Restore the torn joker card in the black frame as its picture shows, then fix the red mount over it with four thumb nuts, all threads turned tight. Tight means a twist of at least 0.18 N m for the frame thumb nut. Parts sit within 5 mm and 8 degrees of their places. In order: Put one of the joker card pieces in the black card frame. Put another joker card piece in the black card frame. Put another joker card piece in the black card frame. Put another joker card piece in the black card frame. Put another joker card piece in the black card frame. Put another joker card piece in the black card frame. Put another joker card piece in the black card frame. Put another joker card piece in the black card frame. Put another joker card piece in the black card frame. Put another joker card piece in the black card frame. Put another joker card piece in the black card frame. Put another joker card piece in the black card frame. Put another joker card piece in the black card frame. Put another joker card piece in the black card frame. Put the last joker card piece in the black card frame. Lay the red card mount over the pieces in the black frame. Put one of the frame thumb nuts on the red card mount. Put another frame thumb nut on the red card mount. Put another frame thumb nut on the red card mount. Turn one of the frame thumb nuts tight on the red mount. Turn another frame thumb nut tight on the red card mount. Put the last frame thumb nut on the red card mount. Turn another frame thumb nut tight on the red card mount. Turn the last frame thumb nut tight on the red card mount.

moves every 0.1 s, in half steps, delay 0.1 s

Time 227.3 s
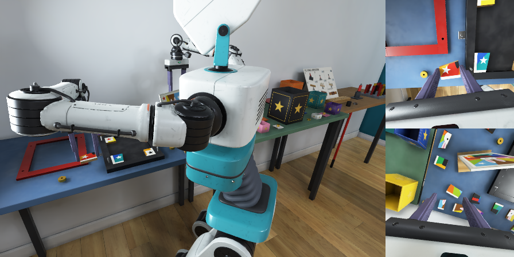C525 R478578542500600500423500437074e551528538 L403613421500600500579500561056e423539349

L566500562502436500500
L566500562502434500500
L566500562500436500500
L567500564500436500500
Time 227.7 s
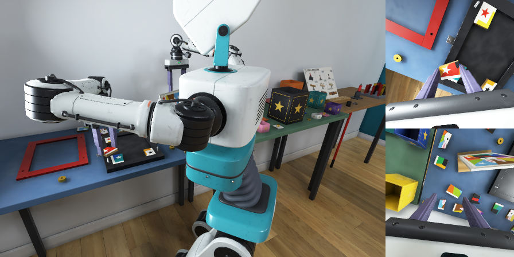C525 R478578542500600500423500437074e551528538 L417613435500600500542500591056e423536360

L567500564500436500500
L566500562502436500500
L564498563502436500500
L564500561500436500500
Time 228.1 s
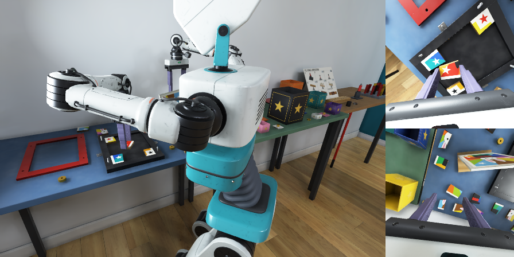C525 R478578542500600500423500437074e551528538 L432613448500600500495500600056e426535374

L557510554500444500500
L545520542502456500500
L524530525502474498500
L509536509
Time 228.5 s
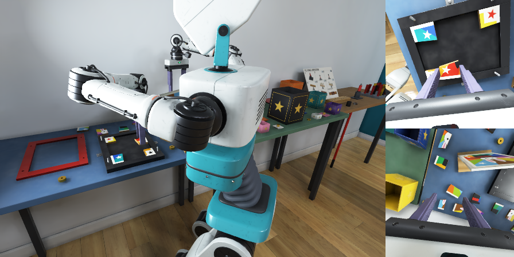C525 R478578542500600500423500437074e551528538 L444615460499600500455500589056e431535387

L502526500
L500508500
hold
hold
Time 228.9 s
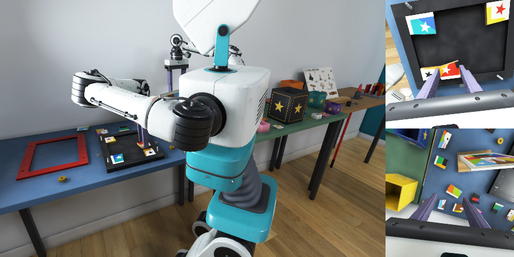C525 R478578542500600500423500437074e551528538 L445620461500600500451500587056e431538389

L500500500
L500502502500498502500
L503506504
L502508502
L502508500
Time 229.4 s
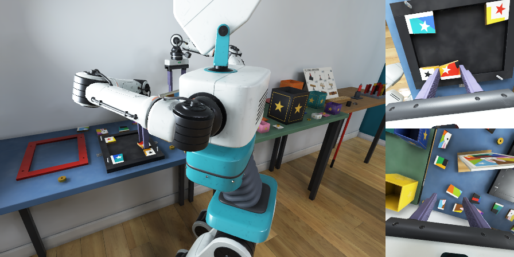C525 R478578542500600500423500437074e551528538 L446621462500600500451500587056e431538389

L504508497
L506506497
hold
hold
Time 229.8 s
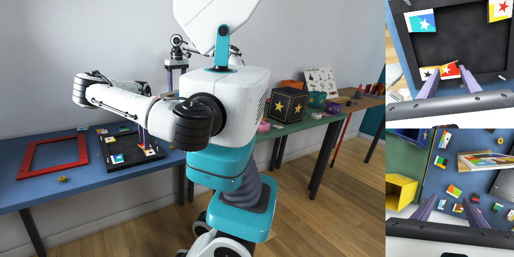C525 R478578542500600500423500437074e551528538 L446622461500600500451500587056e431539389

hold
L500500500500500500510
L500500500500500500508
hold
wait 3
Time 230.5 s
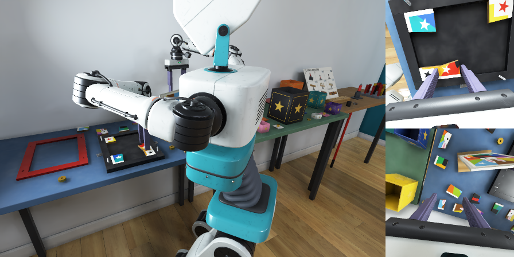C525 R478578542500600500423500437074e551528538 L446622461500600500451500587064e431539389

hold
hold
L500482498
L503462493
L518446473
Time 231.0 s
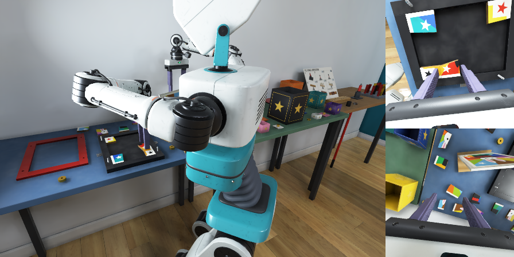C525 R478578542500600500423500437074e551528538 L446619461500600500451499587064e431538389

L534436448
L545438428e489448445
L550446421
L541460437498500498500
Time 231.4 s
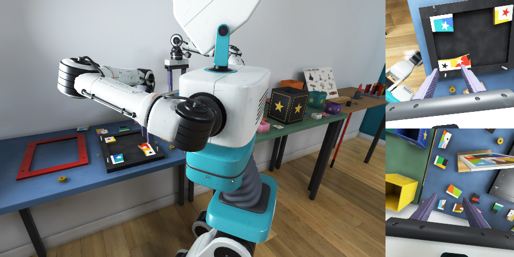C525 R478578542500600500423500437074e551528538 L454607449499600501451499587064e429529380

L526476459
L513490480
hold
hold
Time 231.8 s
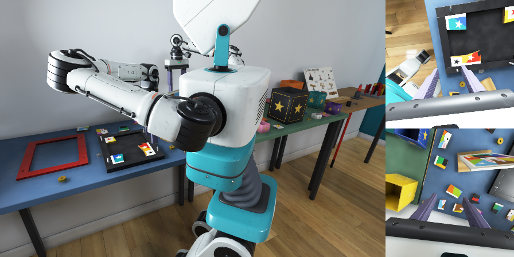C525 R478578542500600500423500437074e551528538 L459602441499600500451499587064e428524374

hold
L500500500 B500500499
B500500493
B500500482
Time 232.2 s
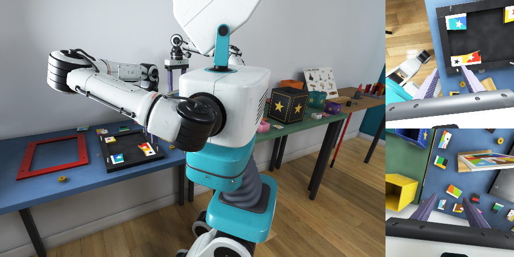C525 R478578542500600500422500437074e551528538 L459602441500600500451500587064e428524374

B500500468
R502500502 L500500502 B500500455
B500500445
R502500501 L502500501 B500500437
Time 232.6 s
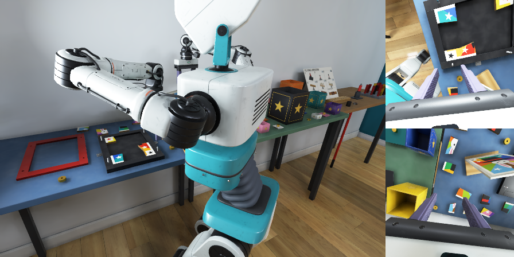C525 R494578548500600500416500446074e563528536 L464602450500600500461500592064e426524384

R502500501 B500500431
B500500427
B500500425
B500500426
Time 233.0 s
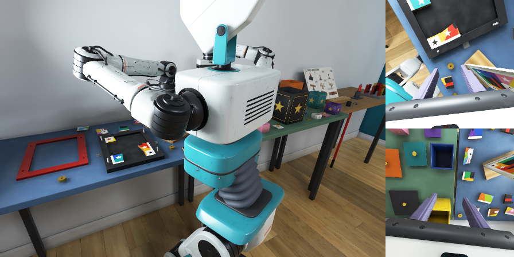C525 R526578554500600500406500465074e590528528 L476602464500600500481500598064e424524407

B500500430
B500500436
B500500444
B500500454
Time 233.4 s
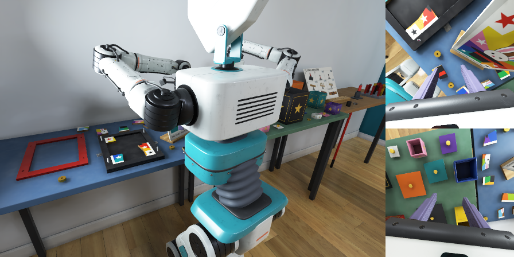C525 R557578553499600500401499485074e616528514 L490602476500600500502500600064e428524431

B500500465
R497500500 B500500478
B500500491
R497500500 L497500500
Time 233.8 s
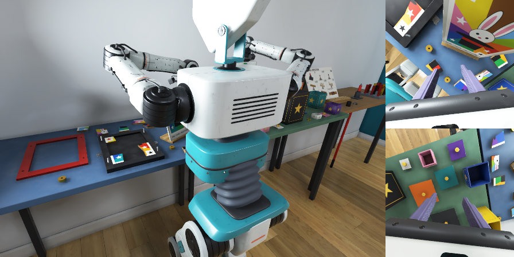C525 R571578550499600500400499494074e627528504 L497602480500600500511500599064e432524443

R497500500
hold
hold
hold
hold
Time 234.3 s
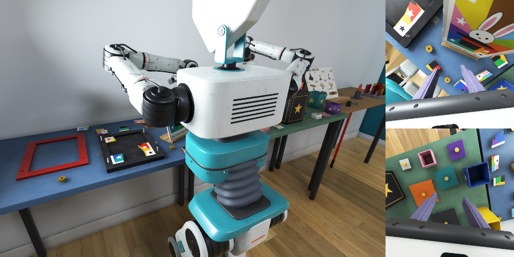C525 R570578550500600500400500494074e627528504 L496602480500600500511500599064e432524443

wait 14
L510504501500510500509
L524510504500524500500
L544518507500542500500
L558522510500558500500
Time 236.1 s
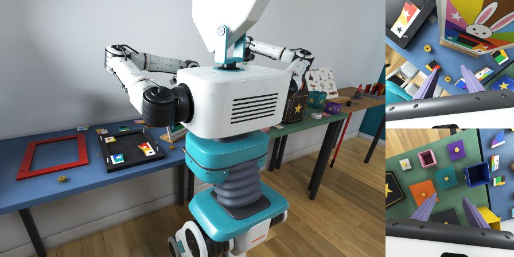C525 R570578550500600500400500494074e627528504 L499603480500600500520500598070e433525445

L566526510500566500500
L569528510501570499500
L569528510501570499500
L569528510501568499500
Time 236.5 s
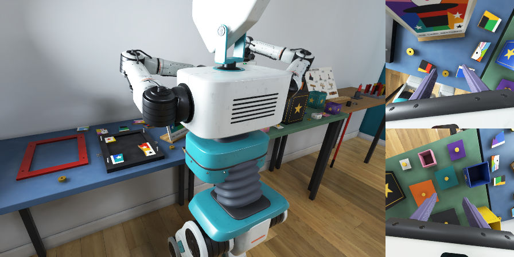C525 R570578550500600500400500494074e627528504 L512608482500600500563500578073e444530453

L562528509500562500500
L551530509500552500500
L531536506501532499500
L513536501501512499500
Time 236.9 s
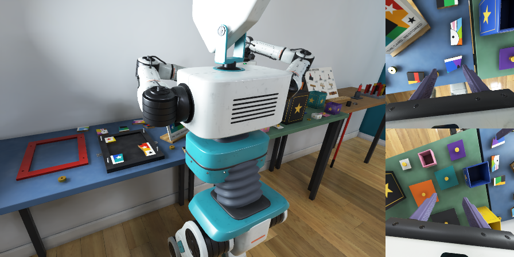C525 R570578550500600500400500494074e627528504 L526615484499600499591501541073e457536459

L503522500
L500506500501500499500
hold
hold
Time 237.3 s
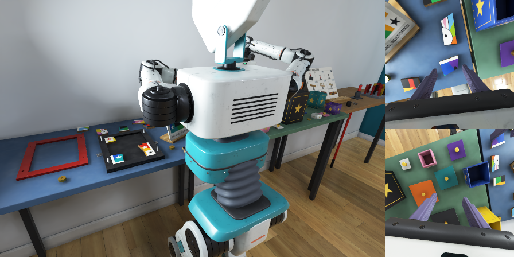C525 R570578550500600500400500494074e627528504 L527620484500600500593500536073e458538460

L500512500500500500489
L500524500
L500526500
L500522500
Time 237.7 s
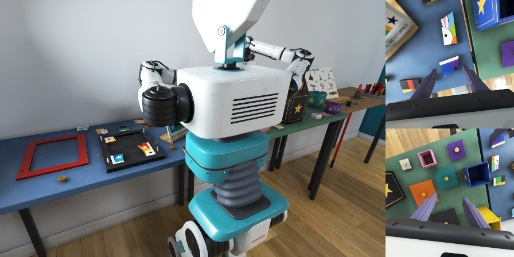C525 R570578550500600500400500494074e627528504 L527622484500600500593500536066e458540460

hold
L501504499
hold
L500500500500500500485
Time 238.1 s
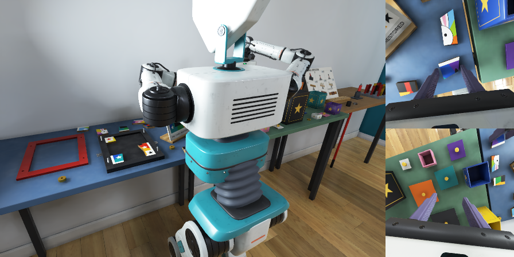C525 R570578550500600500400500494074e627528504 L527625484500600500593500536062e458541460

hold
hold
hold
hold
hold
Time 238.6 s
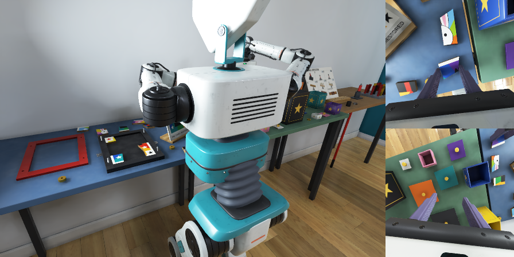C525 R570578550500600500400500494074e627528504 L527625484500600500593500536053e458541460

hold
L500500500500500500494
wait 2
L500480500
L499458499
L486442491500494500500
L468442484500486500500
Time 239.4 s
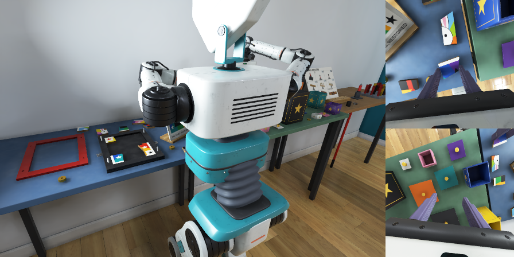C525 R570578550500600500400500494074e627528504 L527621484500600500593500536053e458539460

L438464469499474501500
L411488456499464501500
L398498449500458500500
L394500447497456500500
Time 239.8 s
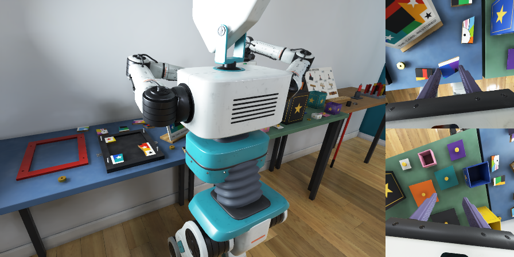C525 R570578550500600500400500494074e627528504 L515613478500600501585500552053e444533454

L393502449497456500500
L393502451499456501500
L390502457499456501500
L387500463497456503500e425498405
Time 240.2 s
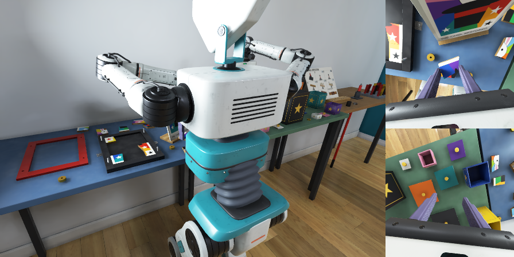C525 R570578550500600500400500494074e627528504 L492613467501600501563499577053e423531438

L386502467497456503500e435496398
L386502470499456501500
L386500473499456501500
L386500473499456501500
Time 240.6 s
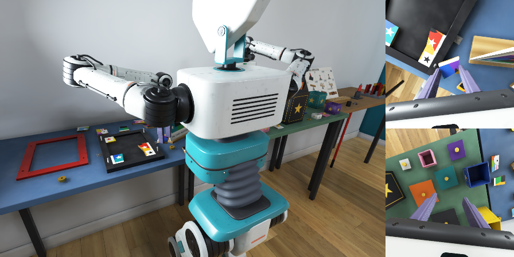C525 R570578550500600500400500494074e627528504 L467613460500600501535499594053e408532415

L386500473499456501500
L384500471499456501500
L386500473499456501500e490514408
L387502474499458501500e497512421
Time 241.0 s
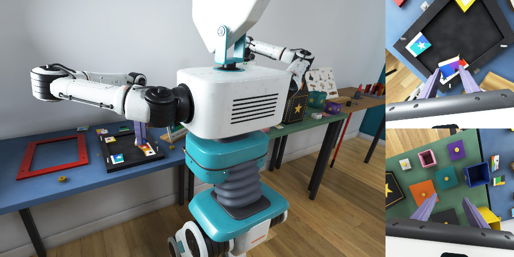C525 R570578550500600500400500494074e627528504 L442613454501600500502500600053e401537391

L401510477500464503500
L421518480500470503500
L452530488499482501500
L480538497499492501500
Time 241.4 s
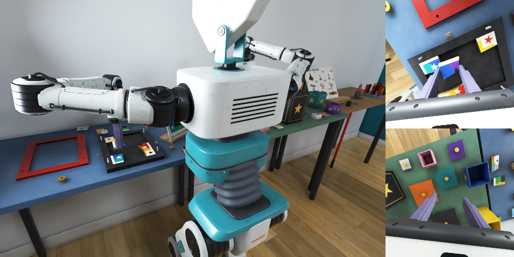C525 R570578550500600500400500494074e627528504 L421615448500600500474500597053e401540376

L494526500
L500508500
hold
hold
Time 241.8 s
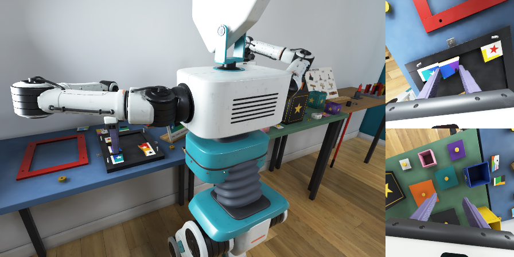C525 R570578550500600500400500494074e627528504 L418620448500600500471500596053e401542376

hold
L500502500
L500506500
L500508500
L500508497
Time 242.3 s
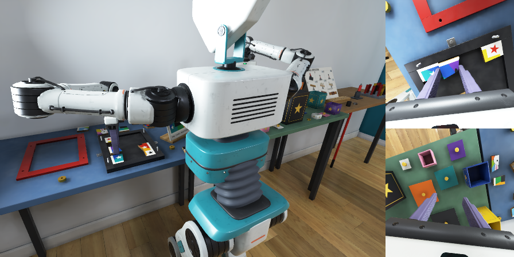C525 R570578550500600500400500494074e627528504 L418621448500600500471500596053e401542376

L499508496
L500506494
hold
hold
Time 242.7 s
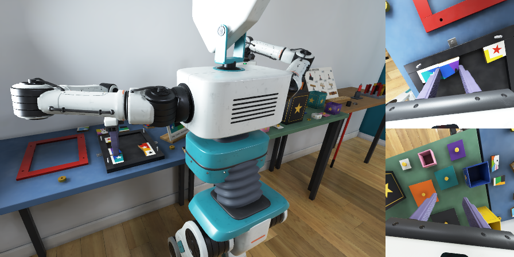C525 R570578550500600500400500494074e627528504 L418622447500600500471500596053e401542375

L500500500500500500510
L500500500500500500507
hold
hold
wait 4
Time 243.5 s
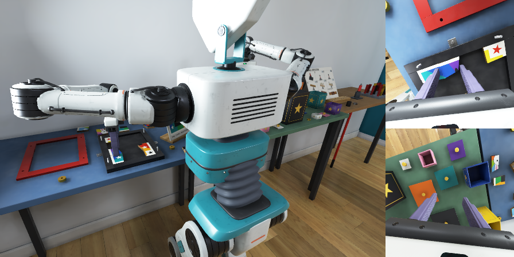C525 R570578550500600500400500494074e627528504 L418622447500600500471500596060e401542375

L500498500
L500484500
L500468506500500500524
L494464528
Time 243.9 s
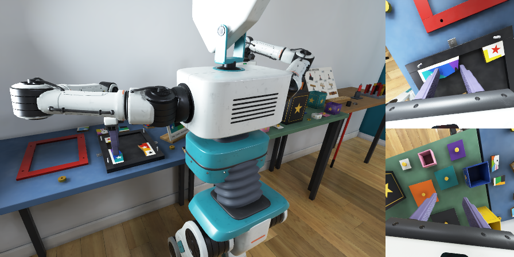C525 R570578550500600500400500494074e627528504 L418620447500600500471500596060e401542375

L490468555
L486482585500498500500e500476585
L483494607500496500500e504480600
L481500614e512484609
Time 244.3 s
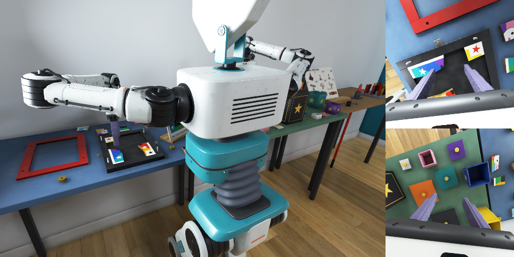C525 R570578550500600500400500494074e627528504 L416614461500600499470500595084e401538386

L481502614501498499500
L481500617503496500500
L481500617
L480502616501496501500
